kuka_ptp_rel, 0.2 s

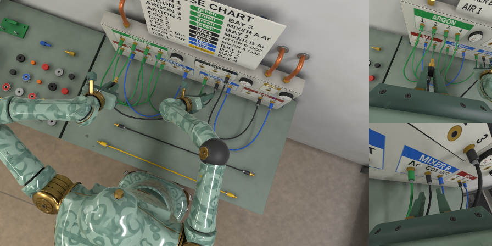R joints 120 -5 -138 84 -140 94 -132, 631 -111 928, 65 -53 -55, 2 -70 71, 29. L joints 142 56 -113 132 -130 87 -127, 498 224 1090, 64 0 -77, 0 -100 1, 15. Torso joints 266. Base. Camera 314 -122 2072, 15 5 -99, 35 -94 0

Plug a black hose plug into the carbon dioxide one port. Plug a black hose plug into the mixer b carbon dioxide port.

R: PTP_REL {A1 5.46, A2 0.64, A3 2.47, A4 9.25, A5 1.29, A6 3.25, A7 3.63}
L: PTP_REL {A1 0.05, A2 0.08, A3 0.00, A4 0.08, A5 0.00, A6 0.03, A7 -0.01}
L: GRIP(0.0)
